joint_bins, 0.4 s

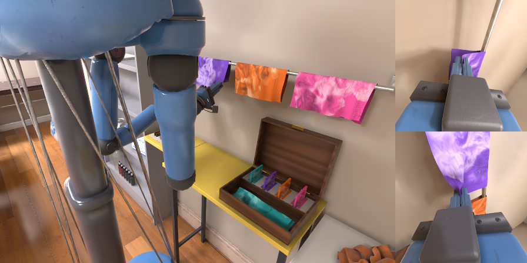R joints -51 6 107 -102 -42 -7, 521 99 423, 91 8 42, -41 -4 91, 6. L joints 11 -18 130 1 5 89, 503 298 424, 88 17 45, -44 -8 90, 6. Torso joints 795. Base. Camera -201 -661 693, 55 71 -44, 79 -62 1

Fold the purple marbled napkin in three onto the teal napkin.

119 126 152 193 110 63 19 129 120 159 142 64 115 0 128 128 128 128
